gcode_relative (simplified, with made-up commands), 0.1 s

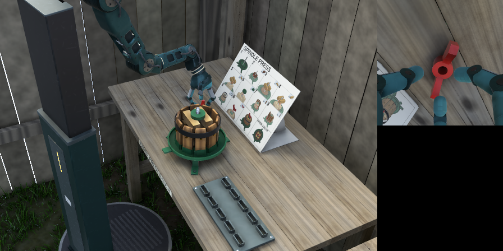R 506 -8 72, 5 3 -100, -31 95 2, 45, tips 0 -34 152, 26 15 151, -26 15 151. Base. Camera -620 -1279 1302, 50 60 -63, 77 -64 1

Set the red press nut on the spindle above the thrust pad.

G91 G1 X0.7 Y1.1 Z-1.5 A-0.7 B0.8 C3.0 S51.9
